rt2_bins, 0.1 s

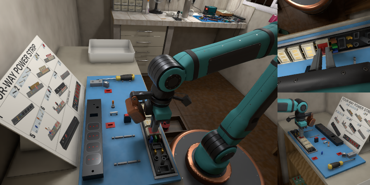R 473 103 60, 0 0 -100, -12 99 0, 11. Camera 601 490 514, -12 -78 -61, -99 9 9

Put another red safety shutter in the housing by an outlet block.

0 136 126 132 128 128 130 230
